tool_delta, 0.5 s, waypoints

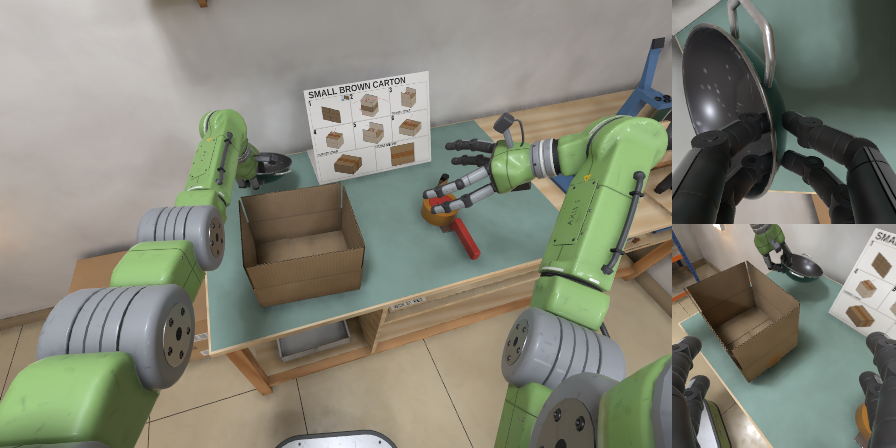R 209 435 455, -73 57 37, 45 0 89, 126, tips 19 -74 146, 18 74 147, -18 74 147, -18 -74 146. L -230 652 672, 3 93 38, -8 38 -92, 0, tips 19 5 144, 18 -7 146, -18 -7 146, -18 5 144. Base. Head -4 52. Camera 1519, 0 79 61, 100 0 0

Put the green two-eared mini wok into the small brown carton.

R501499499500500500500t500500500i500499500m500501499r500500500 L539494371501516543500t499471480i500545461m500545462r500460470 B500500500
